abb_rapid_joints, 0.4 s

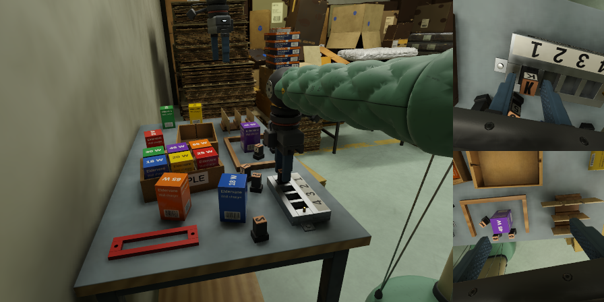R joints -19 116 0 114 -74 62 -156, 616 -583 302, 0 0 -100, 0 -100 0, 110. L joints 71 10 -99 101 68 -83 -93, 581 -202 52, 0 0 -100, 14 99 0, 36. Torso joints 798. Camera 873 293 372, -26 -87 -41, -95 31 -5
T_ROB_R: MoveAbsJ [-19.1,116.3,0.1,113.7,-73.7,61.9,-155.8], vmax, fine, tool0;
T_ROB_R: g_MoveTo 110.0;
T_ROB_L: MoveAbsJ [70.6,9.7,-98.6,101.4,68.3,-82.6,-93.4], vmax, fine, tool0;
T_ROB_L: g_MoveTo 35.8;
Set_torso [798.3];

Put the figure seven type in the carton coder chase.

T_ROB_R: MoveAbsJ [-19.1,116.2,0.1,113.7,-73.7,61.9,-155.9], vmax, fine, tool0;
T_ROB_L: MoveAbsJ [75.2,8.1,-96.4,101.1,73.5,-84.6,-107.9], vmax, fine, tool0;
T_ROB_L: g_MoveTo 39.7;
